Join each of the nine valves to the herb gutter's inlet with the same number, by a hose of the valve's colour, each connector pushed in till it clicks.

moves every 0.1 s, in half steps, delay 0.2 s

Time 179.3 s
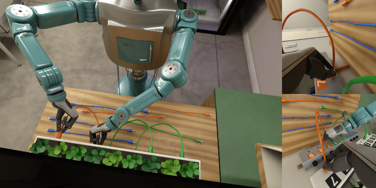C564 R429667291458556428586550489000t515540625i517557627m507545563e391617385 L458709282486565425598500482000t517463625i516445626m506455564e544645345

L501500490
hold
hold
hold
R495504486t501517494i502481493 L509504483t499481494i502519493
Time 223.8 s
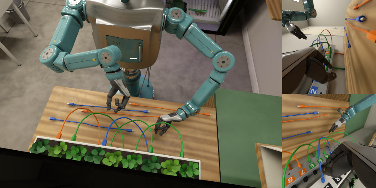C564 R480663314458555428586550487007t515531624i515563625m506543574e416647362 L537721304458554427586550488007t515469624i516437626m507457574e605653371

R495510556498506498500e484472503 L510500568502492498500e538504560
R485522553498514494500e482486503 L508500560504482496500
R475534546495522490500e476490505 L503496550508474492500
R464546532495530488500e474508508 L496496536510468491500
R455552519493534486500e473528510 L493494524509466489500
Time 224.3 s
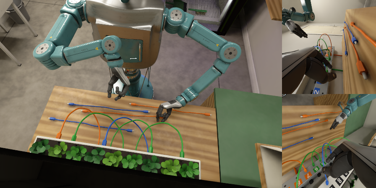C564 R479666329454554430586547480007t515531624i515563625m506543574e412642363 L539721321467557425587548498007t515469624i516437626m507457574e615653386

R454556509493534484500e473542510 L493496514511466489500
R454556505491534485500e475542512 L492496506511466489500
R454554503491534487500 L494498504511464487500
R456552505491532487500 L494498504511462487500
R456552505493532486500 L494498504511462487500
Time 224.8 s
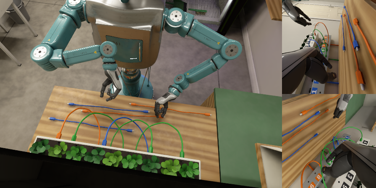C564 R467679333442557441581533452007t515531624i515563625m506543574e405648365 L539720326496566425587539530007t515469624i516437626m507457574e617653390

R454552503493532486500 L492498504511464487500
R454552503491532487500 L492498504511464487500
R454552503491532487500 L494496504511462487500
R454552503493532486500 L494496504511462489500e450520441
R454550503493534486500 L494496502509464489500
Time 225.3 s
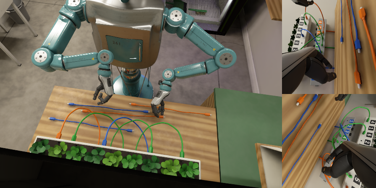C564 R454693335434561455567519428007t515531624i515563625m506543574e398659370 L538720328527572436575525560007t515469624i516437626m507457574e611657380

R452552503491534487500 L494498502509464487500
R454554505491534487500e480530527 L494498502511462487500
R452558505491534487500 L492498502511462487500
R452560503491532487500 L494502502509464487500
R456566503493528488500 L496516502509466489500e440520466
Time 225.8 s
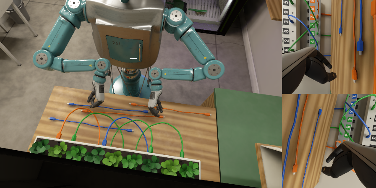C564 R442707337431567472543506410007t515531624i515563625m506543574e393669377 L538719329553573457553511584007t515469624i516437626m507457574e597663366

R464566502493524490500 L496526500508470492500e446518473
R480558501496514494500e498534526 L496534498504482494500e463520488
R494546502 L498536500502492498500e484518499
R500526502 L502526502
hold
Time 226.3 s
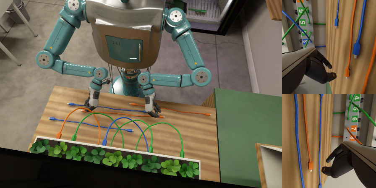C564 R433724337432571482524499403007t515531624i515563625m506543574e389678384 L537725330567571476532502595007t515469624i516437626m507457574e583669359

hold
hold
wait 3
L500498500
hold
hold
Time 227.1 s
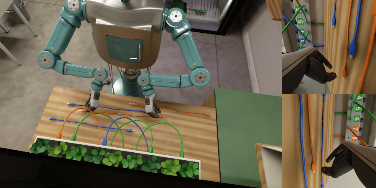C564 R433726338432571482524498403007t515531624i515563625m506543574e389680386 L537727331567571476531502595007t515469624i516437626m507457574e582670359

hold
R502516498498502504500 L498512500500502496500
R502530496498504508500 L498526502497504490500
R502540496497504516500 L498536502495504484500
R502542498495502522500 L498538502493502480500
R504538500493500522500 L498536502493502478500
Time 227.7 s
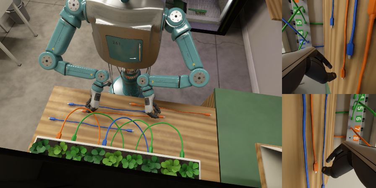C564 R433729337430569482523498403007t515531624i515563625m506543574e391681385 L537729331568568475533502594007t515469624i516437626m507457574e581672359

R504530502495500518500 L498530502495502482500
R502524502497500512500 L498524500495500488500
R500520500498500506500 L498522500
R500512500 L500514500500500498500
L500504500
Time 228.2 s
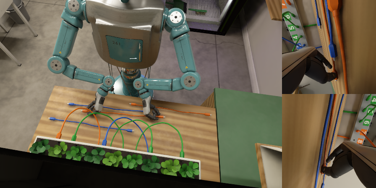C564 R433737337419555481522498402007t515531624i515563625m506543574e400687385 L537737331578555471534502594007t515469624i516437626m507457574e573678359

Rt501501500
Rt502506499i501494499m500500498
Rt502512497i502488497m500500497 Lt501497500i500503500
Rt502514496i502486496m500500497 Lt501495500i500505500
R498504500m500500497 L500502500
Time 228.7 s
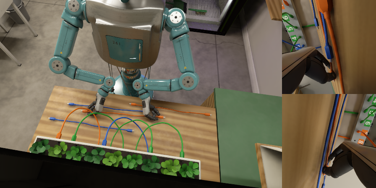C564 R433738337419555481522498402005t514533624i516561625m506543573e400687385 L537738331579554470534502594007t514469624i515437626m507457574e572679360

Rt501506498i501494498m500500497 Lt501495500i501506500
Ri501494498m500500497 Lt501495500i501507500
Rt501506498m500500497 Lt501499500i501503499
Ri501493498m500500497 Lt501496498i501507497m500500499
Rm500500497 Lt501488496i502514495m500500497
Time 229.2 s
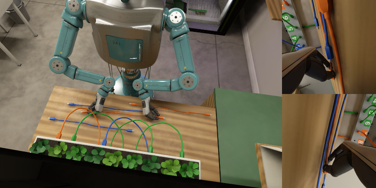C564 R433738337419555480522498403000t515538623i516557624m506544569e400687385 L537738331579554470534502594000t515464625i515441627m507457574e572679360

Lt502485496i503517495
Rt501507498m500500497 Lm500500497
Lm500500497
Rm500501498 Lm500500497
Rm500501498 Lm500500497
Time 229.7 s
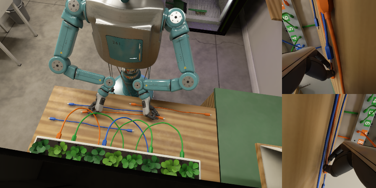C564 R433738337419555480522498403000t515538623i516557624m506544565e400687385 L537738331579554470534502594000t515462625i516444626m507456571e572679359

R498502500 L502502502m500500497
R496498500 L502498502
R496492500 L504492502m500500497
R496484500500500502500t501507498 L502486500
R498476500e493484490 L498480500500500502500e517516519
R498472500 L500472500m500499498e533542544
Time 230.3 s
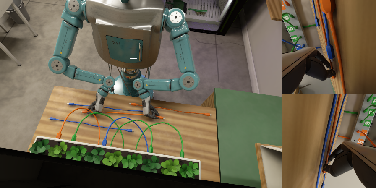C564 R433737337419555480522498403000t515538623i516557624m506545563e400687385 L537737331578555470535501594000t516462625i517444626m507456566e572679359

R500468500t501506498i501494498 L506468500500498500500e536554558
R500468500t500502500i500497500 L506466500e523546551
R498478498500500500500t500501500i500499500m500500501 L504478500e512526531
Rt500502500i500497499m500500502 Le505510512
Rt500505499i501494498
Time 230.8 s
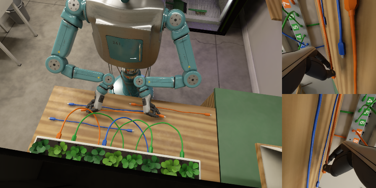C564 R433730337418554480522498403000t516538623i516558625m506545562e398684383 L537730331578556471534502594000t516462625i517444626m507455563e578688369

Rt500506499i501493498m500500501
Rt500507498i501492498m500500499
Rt500508497i501491497
R498498502500500498500t501508497i502489496 L500496498502502500500
R498492506500500494500 L496486492504506502500
R499482510499498490500i502490497 L491472489508514506500
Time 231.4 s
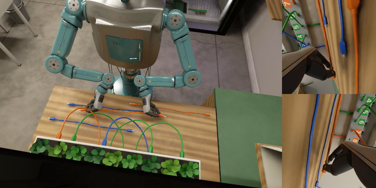C564 R433729337418554480522498403000t516539623i516557625m507545563e398683382 L537729331578555471534502594000t516462625i517444626m507455563e579689371

R499474516497494484500t500505498i501493498 L483456485514522507500t500490497i501511496m500500499
R501474516495488482500t500502499i500497499 L477444485516528507500t500493498i501508498
R499480512495478486500m500500501 L471442492516532501500i501509497m500500501
R496486508493470490500m500500502 L470444496514536497500t501491497i502510497
R494490504492466492500 L468448498510538495500
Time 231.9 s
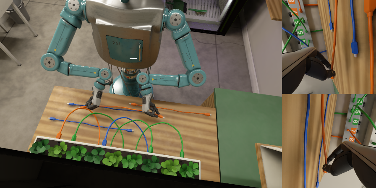C564 R433725340426562475526494404000t516538623i516557625m507545563e392681385 L533721328571561465547495588000t515462625i516444626m507455563e583683368

R496494504490464493500m500500502 L468450500510538493500t500492498i501509498m500500501e509462479
R500496502490464493500 L466450502510536491500i501509497m500500501e503460478
R502498500490464493500 L466448500507536490500e499462478
R504498498489464491500 L464446500505536490500t500490497i501509497m500500501
R508500496491462489500e458468533 L464446498507536488500
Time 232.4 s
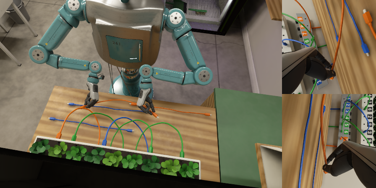C564 R433722340442564450553484417000t516537623i516557625m507544565e378675392 L525707327560562450573483566000t515463625i516445627m507455564e585674363

R512500493491462489500e466468528 L460446496507536488500
R516500493491464487500t500504499i501496499 L460446498505536486500i502510497
R517500491491464487500 L458444499505538486500
R519502491493464486500 L458442497505536486500
R521502489493464486500 L458442495503536486500t501490497
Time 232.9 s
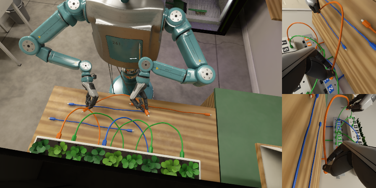C564 R437722338468563429575471440000t516537623i516557625m507545566e369667401 L514693326548559435588471538000t515463625i516444626m507455565e583664357

R523502487493466486500 L457442493503536484500t501489497i502511497
R521502481493466486500 L455442489503536484500t501488496i502513496m500500499
R518500469493466486500e502502500 L455442477503534486500t501487496i502514495m500500498
R515502451493466486500e511506483 L457448458503530488500t501485495i501515494
R512502431495472488500e520504463 L462458438503524490500t501483495i502516494
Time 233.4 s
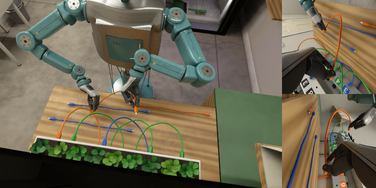C564 R444722334500560420585458469000t516537623i516557625m507545566e365666405 L502677324532556423590457507000t515463625i517445627m507455565e576653351

R501504412498482492500e529498446 L471474424502516494500t501484495m500500499
R494500398498490496500e538488436 L481488415500508496500
R490498394 L487496413500504498500
R490490400t500505499i500495499 L489500417
R489478417t500506499i500494498m500500499 L492504428
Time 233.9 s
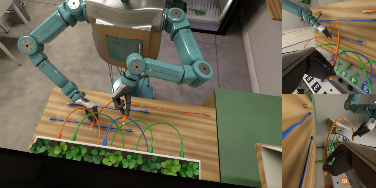C564 R446723315521556420586450488000t516537623i516557625m507545566e371666395 L493668308522555420586450489000t516462625i518444627m507455563e569646348

R490464432t500507498i501493497e527466456 L495504446
R493454446i501493498m500500498 L498504462
R495448456t500504499i501496499 L498504472t501486496i501515495
R496454468m499500500 L499504478t500490497i500512496
R499468478m500500501 L499502486t500491497i500510497m500500501
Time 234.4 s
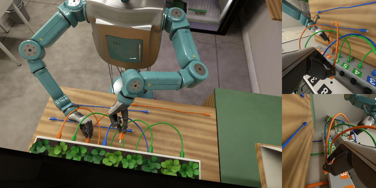C564 R444716294522556420586450489000t516538624i516557625m507545565e380658382 L491668291521556420586450488000t516462625i518444627m507455563e564646347

R499484490m500500502 L500502494m500500502
hold
Lm500500502
hold
hold
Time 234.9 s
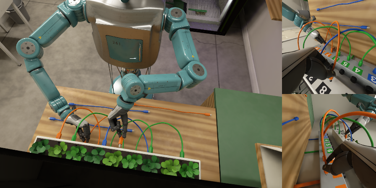C564 R443709289522556420586450489000t516538624i516557625m507545565e381653380 L491669287521555419586450488000t515463625i516445627m507455564e563646346

hold
R500502494494492500500 L500502494
R501504488490484501500 L497506490
R501504486494486500500 L497506488
R501502488498494500500 L499502488
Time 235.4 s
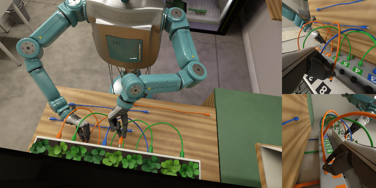C564 R443709288523554419586450491000t516538624i516557625m507545566e382653379 L491669287521555419586450489000t515463625i516445627m507455566e563646346

R499500490 L499498490
R497500490 L497498490
R498500492 L498498492
R496498492i500495499 L498496494t501489497i502511497
R494498492t500506498i501494498 L498492492t501488496i502512496
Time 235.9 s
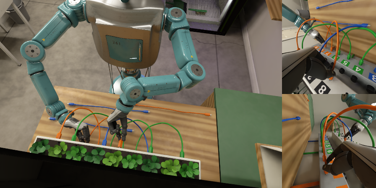C564 R443709285528552419587450498000t516538624i516557625m507545566e386653376 L490670284521555420586450488000t515463625i516445627m507455566e562646346

R493500490t500507498i501492498m500500499 L497490490t501487496i502513496m500500499
R495500488t500509497i501491497m500500498 L497492488t500485495i501513495m500500498
R495500488t500510497i501490497 L499496486t501483495i502514495
R495500488t500511497i502489496m500500498 Lt501482494i502515494m500500498
Ri502489496
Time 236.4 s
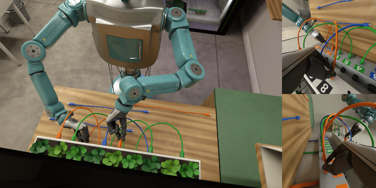C564 R443709285529552420587450498000t517538624i516557625m507545565e387653375 L489668284521555420586450488000t516464626i517447626m507455565e560645346

hold
hold
hold
R495500484t500514495i502484494 L503506486t502480493i504520492
R495500478t500515494i502483493 L503508480t502479492i504521492
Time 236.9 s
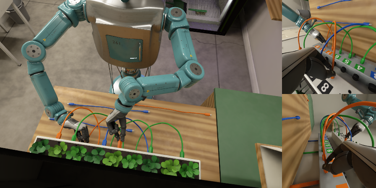C564 R443709285529552420587450499000t517539624i517557626m507545563e387653375 L489668283521555420586450488000t515462625i516445626m507455563e560645346

R494500474 L504506474
R492500472 L504504468
R490502469 L504502466
R488502467 L504504464
R488500467
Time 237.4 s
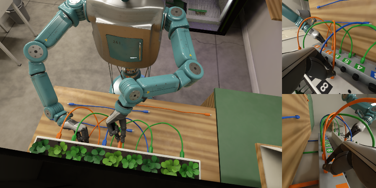C564 R443709283530552420587450499000t517539624i516557625m507545563e389653374 L489668282521556420586450488000t516462625i516446626m507455563e559645346

L504504470
hold
hold
R495502480 L505504476
R495502486500502500500t499510497i502489496m500500502 L503502482t500485495i503514495m500500502
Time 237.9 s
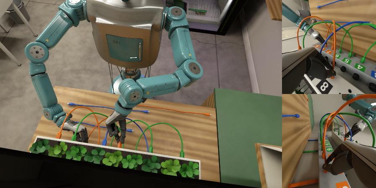C564 R442709282529552420587450499000t517539624i516557625m507545563e390653373 L489668282521556420586450487000t517462625i516446626m507455563e559645346

R497502490t498500500i500498499m500500504 L503502488t499497498i500502498m500501507
R498502494t498493501i499505500m500499510 L502500494500500500500t499505499i499493499m500501507
R500502500500500500500t498491500i499506500 L502500500t498507499i498492498m500500506
R498498506t497491500i499506500 L498498506t498507500i498492499m500500503
R495490514t499495500 L495488514i499494499m500500502
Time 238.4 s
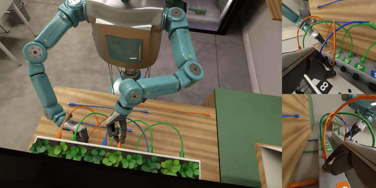C564 R442709282529552420587450499000t516536624i516559625m507544569e389653374 L489668282521556420586450487000t516464624i516443626m507456569e559645345

R489480519500502500500t500499500i500501500m500500502 L491480521t500501500i500498500m499500502
R482484529504510500500i500499500 L494482528i500501501m499500502
R474496542508516500500 L500488536500498500500m500500502e514490501
R471520558506512500500 L507490550m500500502e522492503
R474538570504506500500 L510492562500498500500e526496504
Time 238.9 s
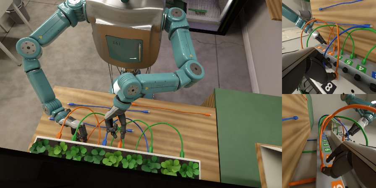C564 R439706288526554420586450494008t515530624i515563625m507543574e383650378 L488665287521556420586450488008t515469624i515436625m506456573e560644346

R483536585 L512496571
R496524598e452514565 L515498581
R504510606e454510569 L517498589
R508504608e458508571 L518498591
R508504608500502500500e462508572 L515502589500498500500
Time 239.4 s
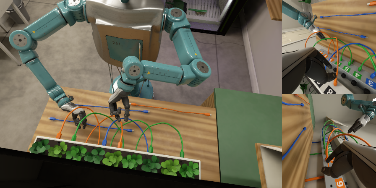C564 R435713309522556420586450489007t515531624i515562625m507543575e369654393 L491663305522555420586450489007t515469624i515437626m506456574e566643347

R504504604502506500500 L515508583500494502500
R489504589506516502500 L510524572498484506500
R474506568508526506500 L507538558499474510500
R467508544510532507500 L502550538497468514500
R464508526513534509500 L499554520497466514500
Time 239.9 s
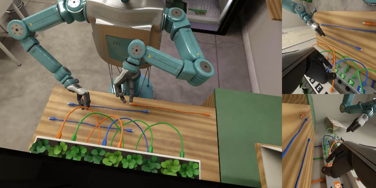C564 R434714335514559420585451479007t515531624i515562625m507543575e359656412 L495666326526555421588453496007t515469624i515437626m506456574e570644348

R463508516513534509500 L497556510497466514500
R461508510512534507500 L494556506495466514500
R460508506512534507500 L496556504495466514500
R460508504512536507500e499492490 L496554502495466514500
R460508502513536509500 L496554500495468514500
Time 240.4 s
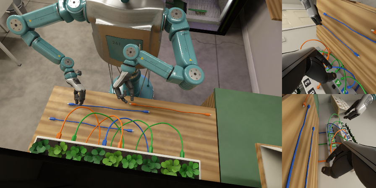C564 R423716341486567427577461450007t515531624i515562625m507543575e357654420 L495680331542557429590465526007t515469624i515437626m506456574e564653347

R458508501513534509500 L496554498495468514500
R458508499512534507500 L496554494495466514500
R458506497512536507500 L496554492495466516500
R460508494512536507500 L497554490495468514500
R457508493513536509500 L497554490495468514500
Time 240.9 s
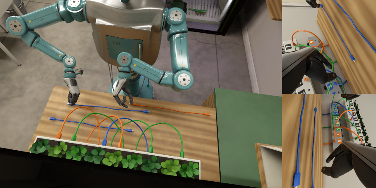C564 R411718342460572444559473424007t515531624i515562625m507543575e358654417 L495695331554560441582479554007t515469624i515437626m506456574e557665349

R457508491513534509500 L495554488495466514500e479532513
R457508489512534507500 L495554486495466514500
R457508485512536507500 L495554480495468514500
R455508481512536507500e516498461 L495556478495468516500
R454510473512534507500e519496457 L494556470495468516500
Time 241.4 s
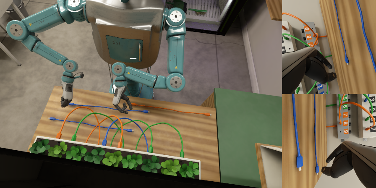C564 R399721341441574468533486407007t515531624i515562625m507543575e360654410 L494709328562566457563492577007t515469624i515437626m506456574e551675353

R454514465512534507500 L494556460495468514500
R463516444510526505500 L491548442495476510500
R472518430506516504500 L490538428496486506500
R484516437 L492524436
R491512454 L495514454500500502500
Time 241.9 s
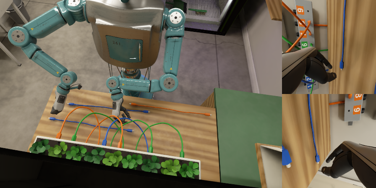C564 R387724331431572494506498400007t515531624i515562625m507543575e366655399 L492723318564571470541501591007t515469624i515437626m506456574e545682357

R497504478 L497504476
R500500492
hold
R500500500 L500500500
R500502500 L500502500
R504510500500496504500 L498510500498502498500
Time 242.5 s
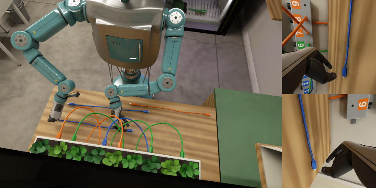C564 R386726323431572495505498400007t515531624i515562625m507543575e369656393 L491726310563572471540502592007t515469624i515437626m506456574e542681357

R508518500499492510500 L498520500496504492500
R510532501499488516500e517516483 L496534502493504484500e478504505
R510542501497488522500 L496542502491502481500
R510542499497492524500 L494540500491502479500
R506536500497498522500 L496536502491502481500
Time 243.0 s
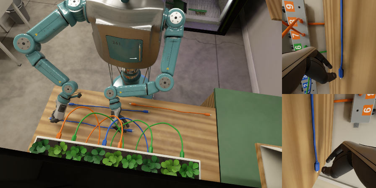C564 R387731323425566490511498401007t515531624i515562625m507543575e371658392 L491731310568566467542502591007t515469624i515437626m506456574e540682358

R502528500497500516500 L498528502493500486500
R500522502498500508500 L500522500498500492500
R500512500 L500514500
L500506500500500500500
R500502500500500500500
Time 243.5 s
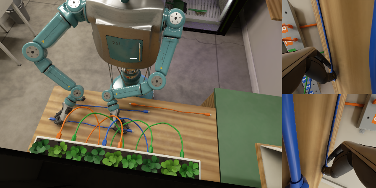C564 R388738323417554487514498401007t515531624i515562625m507543575e378666387 L491738310576554463543502590007t515469624i515437626m506456574e532685362

Rt501501500
Rt502504499i501496499m500500499 Lt501498500i501504499
R500504500t502510497i502491497m500500497 Lt501495500i501506500
Rt502514496i502487496
Rt502510497i502490497m500500497 Lt501495500i501506500
Rt501504499i501494498m500500497 Lt501495500i501508499
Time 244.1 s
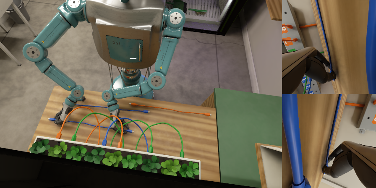C564 R388738323417554487514498401001t515535623i516559624m507544573e378666387 L490738310575554463543502590004t514467624i515439626m506456574e531686362

Rt501505499m500500497 Lt501499500i501507499
Ri501494498m500500497 Lt501495498i502509497m500500499
Rm500500497 Lt501490497i502514496m500500497
Ri501493498m500500497 Lt502486496i503516495
Rm500500497 Lm500500497
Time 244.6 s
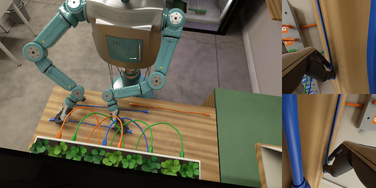C564 R388738323417554487514497401000t515538622i516557624m507544569e378666387 L490738309575554463543502590000t515464624i516443626m506456574e531686362

Rt501505499m500500497 Lm500500497
R498506500m500500497 Lt501487496i502515494m500500497
R498504500i501492498m500501498 Lm500500497
R498502500t501506498m500501498 L502502500m500500497
R498498500502502500500 L502498500
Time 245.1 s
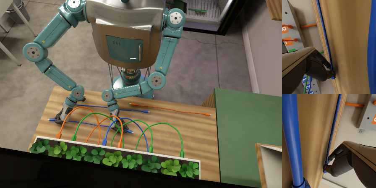C564 R388738323417554487514497401000t515538623i516557624m507544564e378666387 L490738310575554463543502590000t515463624i516445626m506456569e531686362

R496492500t501507498i501492497 L502492500m500500497
R496484500 L502484500t501489497i502514496m500500497
R498476500500500500500t501504499i501495499 L502476500t501493498i502510497
R498472500t501505499 L504474500t501492497i502511496m500499498
R498468500t501506498i501493498e490476501 L504470500t501488497i502513496
